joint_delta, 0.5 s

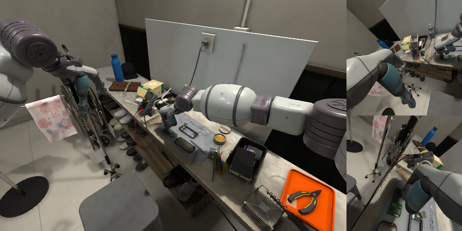R joints 117 21 -97 77 -108 43 -160, 881 87 27, 0 -1 -100, 72 69 0, 0, tips 30 55 100, 26 60 153, 8 54 93. L joints 83 57 -25 117 56 -95 36, 725 346 275, 0 0 -100, -100 0 0, 119, tips 22 14 152, 30 -130 154, 6 -130 154. Torso joints 292. Camera 260 7 576, 80 7 -60, 8 -100 0

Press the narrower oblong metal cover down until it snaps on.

R488494497485498492493500t501500500i500498500m500500500 L501498499496499501498500
